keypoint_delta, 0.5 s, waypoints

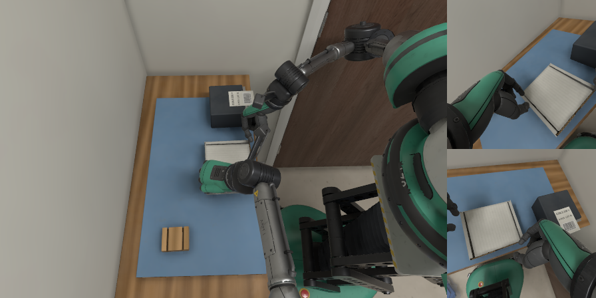R 98 702 437, 10 88 -47, -71 40 59, 10, tips 15 29 125, 15 64 125, 7 43 74, -10 40 66, -22 39 60. L -1 687 309, 11 98 18, 95 -5 -30, 7, tips 15 -31 124, 15 -64 125, 6 -43 74, -10 -40 66, -21 -39 59. Base. Camera 799, 1 87 50, 100 -1 0

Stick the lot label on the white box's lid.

R516511535469477462481490477t500500500i500500500m500500500r500500500l500500500 L532496503478505498467502480t500502500i500499500m500500501r500500501l500500501 B500500500
